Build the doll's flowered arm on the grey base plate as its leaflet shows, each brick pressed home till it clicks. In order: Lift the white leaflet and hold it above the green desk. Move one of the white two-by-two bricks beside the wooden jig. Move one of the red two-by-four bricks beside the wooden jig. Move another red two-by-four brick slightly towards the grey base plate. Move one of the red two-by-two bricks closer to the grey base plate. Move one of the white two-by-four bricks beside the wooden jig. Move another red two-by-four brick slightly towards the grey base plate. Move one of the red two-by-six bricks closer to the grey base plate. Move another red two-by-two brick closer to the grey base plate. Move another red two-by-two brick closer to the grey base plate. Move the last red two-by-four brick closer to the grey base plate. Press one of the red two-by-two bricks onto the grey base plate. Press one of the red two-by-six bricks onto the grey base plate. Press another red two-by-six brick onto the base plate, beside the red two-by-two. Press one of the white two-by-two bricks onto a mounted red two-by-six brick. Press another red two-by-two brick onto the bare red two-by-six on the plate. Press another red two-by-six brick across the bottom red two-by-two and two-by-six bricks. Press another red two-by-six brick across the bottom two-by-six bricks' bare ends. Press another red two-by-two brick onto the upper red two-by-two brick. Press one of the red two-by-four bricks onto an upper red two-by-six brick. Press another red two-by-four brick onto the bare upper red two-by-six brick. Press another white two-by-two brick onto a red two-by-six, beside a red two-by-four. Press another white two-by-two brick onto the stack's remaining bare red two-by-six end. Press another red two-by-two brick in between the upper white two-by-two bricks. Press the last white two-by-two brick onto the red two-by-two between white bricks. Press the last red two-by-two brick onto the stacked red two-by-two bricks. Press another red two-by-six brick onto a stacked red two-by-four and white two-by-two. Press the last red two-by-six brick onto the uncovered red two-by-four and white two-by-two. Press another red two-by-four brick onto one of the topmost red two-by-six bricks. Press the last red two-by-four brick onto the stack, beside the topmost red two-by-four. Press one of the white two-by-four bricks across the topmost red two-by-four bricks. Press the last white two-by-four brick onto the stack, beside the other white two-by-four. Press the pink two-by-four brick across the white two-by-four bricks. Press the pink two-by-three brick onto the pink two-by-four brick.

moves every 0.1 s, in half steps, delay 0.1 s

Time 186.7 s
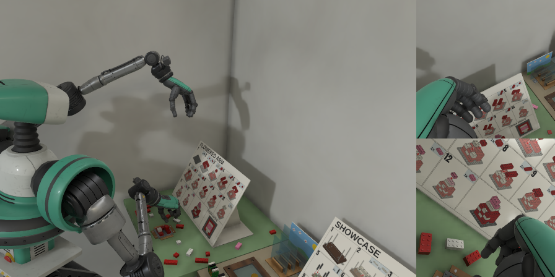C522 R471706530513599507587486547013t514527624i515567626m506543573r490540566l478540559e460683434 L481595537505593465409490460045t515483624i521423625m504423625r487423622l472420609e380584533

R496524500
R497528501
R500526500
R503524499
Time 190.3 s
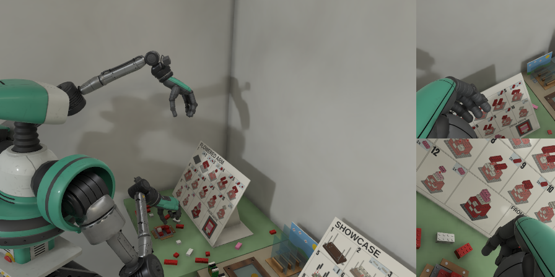C522 R472705524511599505591488540024t515520624i515574626m506543574r490540566l478540559e460683430 L481594538505593465409490460045t515483624i521423625m504423625r487423622l472420609e380583533

R513510389498534508500
R514512384497534510500
R513512389495534509500e487480417
R513514401496532507500e486478426
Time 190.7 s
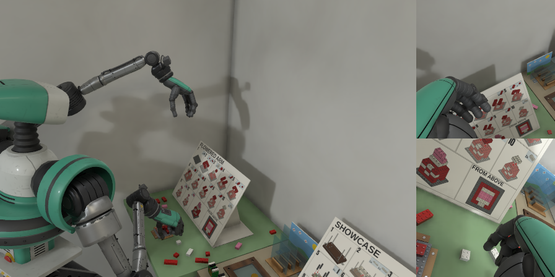C522 R474706498505600502599495515034t515513624i515580626m506543574r490540566l478540559e456680409 L481595537505593465409490460045t515483624i521423625m504423625r487423622l472420609e380584533

R510516417496528507500e483478439
R507520441497520505500e484486457
R505520465498514503500e487492476
R500514484
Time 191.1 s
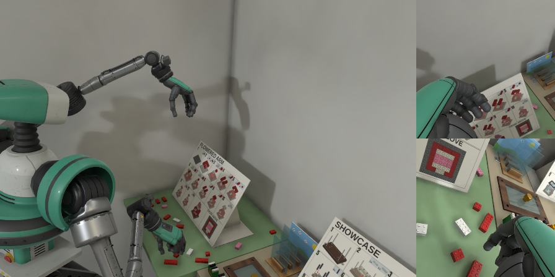C522 R476710483501600500600499497034t515513624i515580626m506543574r490540566l478540559e453676398 L481595537505594465409490460045t515483624i521423625m504423625r487423622l472420609e380584533

hold
hold
hold
R496502507498502499500
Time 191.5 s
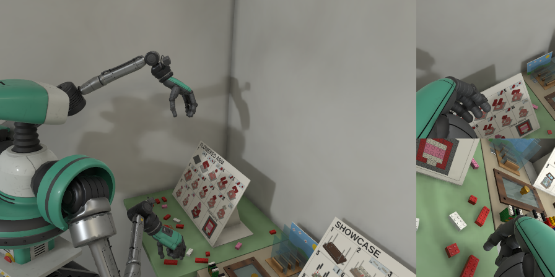C522 R476711482500600500600500495034t515513624i515580626m506543574r490540566l478540559e452676398 L481595537505594465409490460045t515483624i521423625m504423625r487423622l472420609e380584533

R493508512498504499500
R495514509
R498518503
R500522500
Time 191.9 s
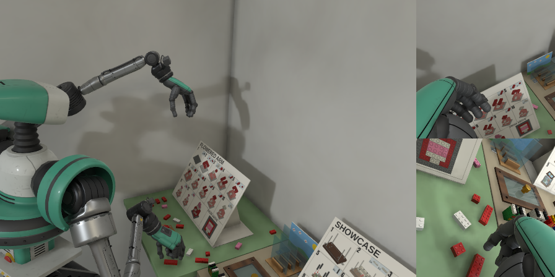C522 R475714483501600499600499494034t515513624i515580626m506543574r490540566l478540559e451678400 L481595538505593465409490460045t515483624i521423625m504423625r487423622l472420609e380584533

R500522500
R500516500
R500510500
hold
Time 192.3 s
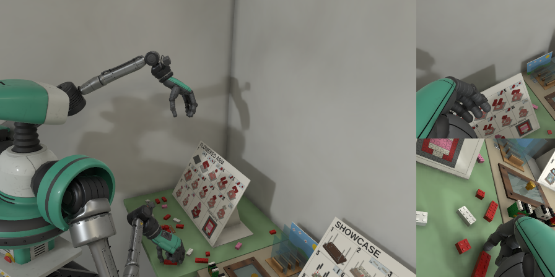C522 R475717483501600499600499494034t515513624i515580626m506543574r490540566l478540559e451678400 L481594537505594465409490460045t515483624i521423625m504423625r487423622l472420609e380584533

hold
Ri500501500
hold
Rt500504500i500497500
Rt500505500i500495500
R500502500t500505500
Rt500505500i500495500
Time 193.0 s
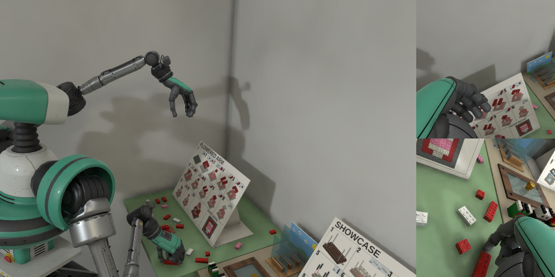C522 R475717483501600500600499494031t515515624i515579626m506543574r490540566l478540559e451678400 L481595537505593465409490460045t515483624i521423625m504423625r487423622l472420609e380584533

Rt500504500i500494500
Rt500501500i500497500
Rt500505499i501493499m500500499r500500499l501500499
Rt501510498i502489498m500500497r500500497l501500497
Rt501511498i502488498
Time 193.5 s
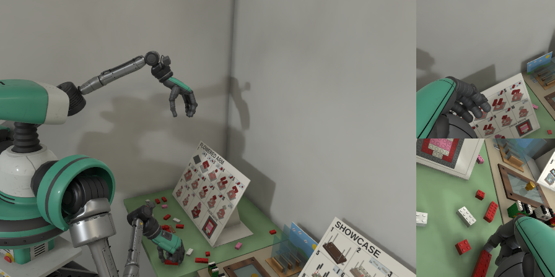C522 R475717483501600499600499494027t515518624i515576625m506543573r490540565l479540558e451678400 L481595537505594465409490460045t515483624i521423625m504423625r487423622l472420609e380584533

Rt501512498i501488498m500500497r500500497
Rm500500497r500500497l500500498
R497498501m500500497l500500498
R497484501500498500500m500500497r500500497l500501498
R498466508500494500500
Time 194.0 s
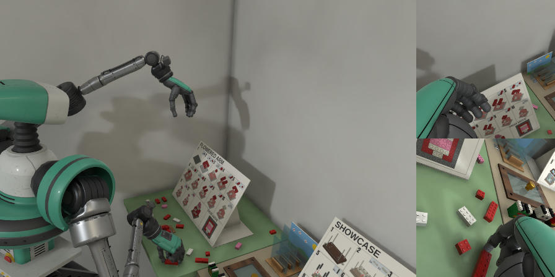C522 R475717483501600499600499494027t515518624i515576625m506544568r490540561l479540555e451678400 L481595537505593465409490460045t515483624i521423625m504423625r487423622l472420609e380584533

R489456538500484500500m500500497r500501497l500501498
R477456573502472501500
R469472598502466501500m500500497r500501498l500501498
R466488610500462500500e520522591
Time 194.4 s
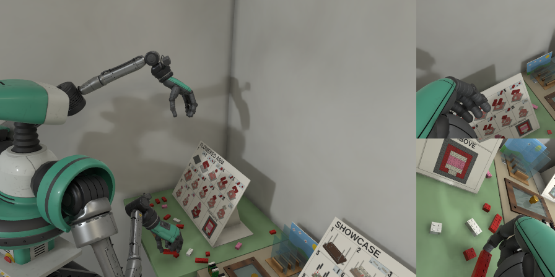C522 R472708494501600500600499508027t515518624i515576625m506544565r490541558l478541553e454682412 L481594537505594465409490460045t515483624i521423625m504423625r487423622l472420609e380584533

R464496618500460500500e515518595
R463498616502462501500m500501499r500501499l500500499e508512591
R465502605502466501500
R471506590503470499500
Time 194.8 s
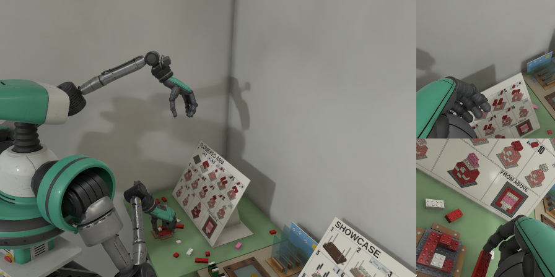C522 R465708518501600499594499535027t515518624i515576625m506544563r490541557l478542551e456684431 L481595537505594465409490460045t515483624i521423625m504423625r487423622l472420609e380584533

R480512565502476501500r499502499
R486514538502484501500
R494512517
hold
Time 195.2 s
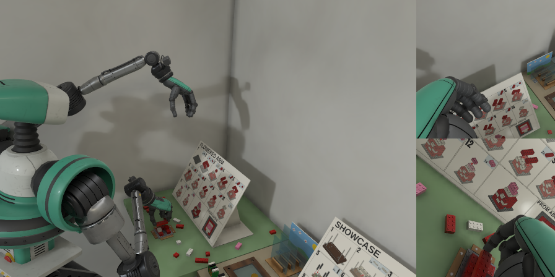C522 R461710530501600499587500549027t515518624i515576625m506545563r490543556l478542551e456685438 L481595538505594465409490460045t515483624i521423625m504423625r487423622l472420609e380584533

R500500500502500501500
hold
hold
R498504496
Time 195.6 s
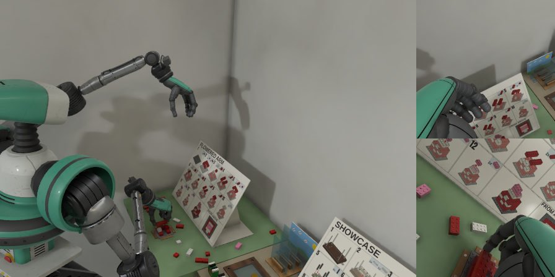C522 R461711531501600500587500549027t515518624i515576625m506545563r490543556l478542551e456685437 L481595537505594465409490460045t515483624i521423625m504423625r487423622l472420609e380584533

R496510495502500501500
R498512496
R500510496
R503508495
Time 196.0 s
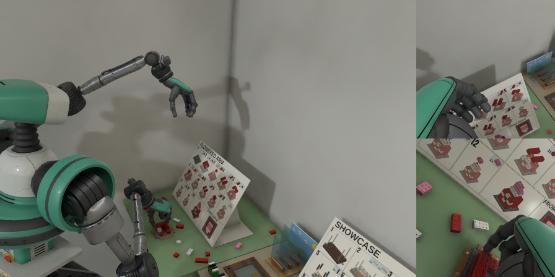C522 R460713530500600501587500549027t515518624i515576625m506545563r490543556l478542551e455685436 L481595537505593465409490460045t515483624i521423625m504423625r487423622l472420609e380584533

R502506497
R501506498
hold
R503502499
